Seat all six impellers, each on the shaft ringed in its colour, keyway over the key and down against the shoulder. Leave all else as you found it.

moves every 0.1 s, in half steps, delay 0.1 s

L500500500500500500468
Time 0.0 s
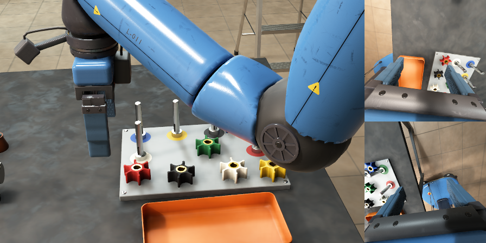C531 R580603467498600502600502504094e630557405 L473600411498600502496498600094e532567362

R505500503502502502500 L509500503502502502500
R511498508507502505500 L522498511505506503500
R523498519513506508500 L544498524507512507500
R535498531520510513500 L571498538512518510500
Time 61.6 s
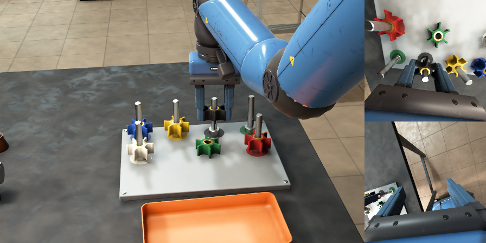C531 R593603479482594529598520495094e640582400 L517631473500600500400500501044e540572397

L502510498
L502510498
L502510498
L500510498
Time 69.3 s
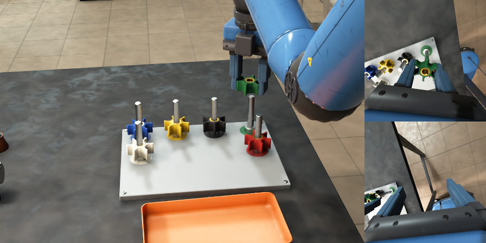C531 R593603479482594529598520495094e640582400 L535616474500600500592500461044e548574397

L503510504500486500500
hold
hold
hold
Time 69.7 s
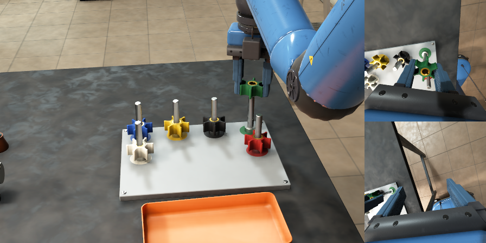C531 R592603479482594529598520495094e640582400 L536618475500600500597500474044e548573397

hold
L500502500
L500506500
L500508500
L500510500
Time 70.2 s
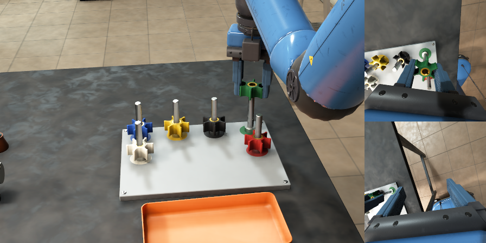C531 R593603479482594529598520495094e640582400 L536619475500600500596500474044e548573397

L500510500
L500510500
L500514500
L500512500
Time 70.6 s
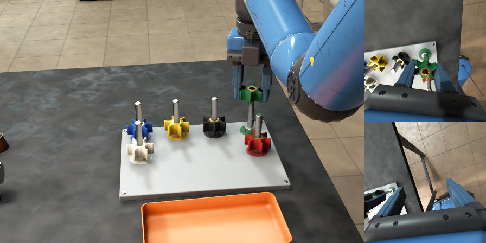C531 R593603479482594529598520495094e640582400 L535621475500600500596500474044e548574397

L500510500
L500510500
L500510500
L500510500
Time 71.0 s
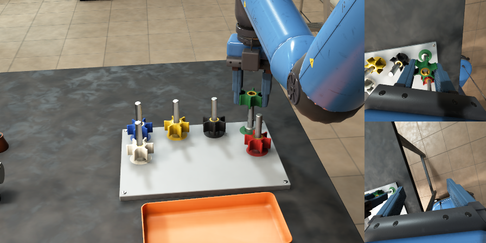C531 R593603479482594529598520495094e640582400 L535624475500600500596500474044e548574396

L500510500
L500510500
L500510500
L500510500
